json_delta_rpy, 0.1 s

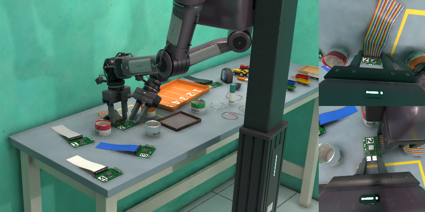R 405 47 17, 10 62 -78, 99 -15 0, 30. L 447 99 25, -13 3 -99, -14 -99 -1, 54. Base. Camera -742 1597 843, 52 -77 -37, -82 -57 4

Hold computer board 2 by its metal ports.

{"right": {"grip": 0.00}, "left": {"position": {"x": -0.2, "y": -0.2, "z": -2.7}, "grip": 0.40}}
